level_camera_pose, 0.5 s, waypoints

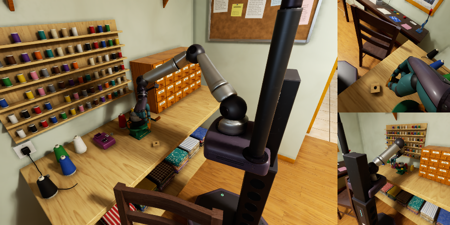R -158 524 855, 25 96 -9, -35 0 -94, 2, tips 15 35 124, 16 59 125, 7 45 62, -10 42 56, -22 42 51. Base. Camera 708, -3 49 87, 100 7 0
R460631464525596491465500406002t500500500i500500500m500500500r500500500l500500500 B500500500

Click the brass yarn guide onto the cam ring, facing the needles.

R451621469517596480424500436000t505536481i507465480
